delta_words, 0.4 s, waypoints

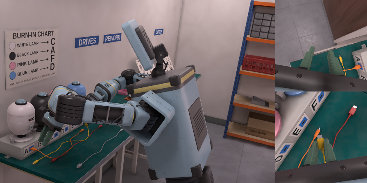R -239 733 1700, -19 86 47, 93 0 38, 16. L -354 624 1204, -35 89 -29, -63 0 78, 34. Base. Camera 807, 3 28 96, 99 -10 0

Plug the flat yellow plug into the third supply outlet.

R left 53 down 5 near 118 ccw 28 close 16 L right 0 B500500500
